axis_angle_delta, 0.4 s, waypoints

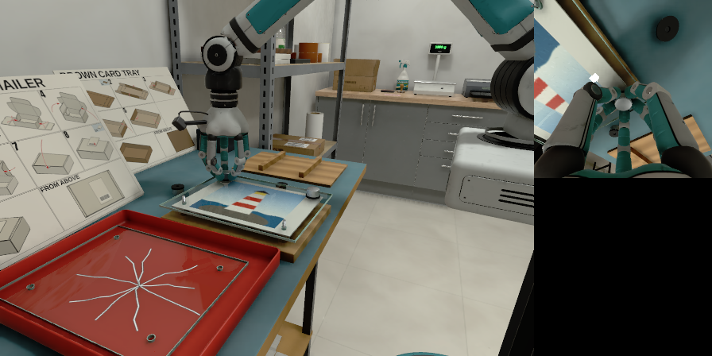R 611 189 60, 0 0 -100, 5 -100 0, 24, tips 0 -19 147, 18 -7 146, 13 16 148, -10 18 147, -19 -5 147. Base. Camera 168 779 315, 46 -82 -34, -87 -50 3

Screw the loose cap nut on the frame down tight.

position: 0.0 0.0 0.5; rotation: -0.02 0.05 1.00 1.5; gripper: 4.2; thumb: 0.0 -0.9 0.0; index: 0.9 -0.2 0.0; middle: 0.4 0.7 -0.1; ring: -0.7 0.6 -0.1; little: -0.9 -0.4 0.0
base: 0.0 0.0 0.0
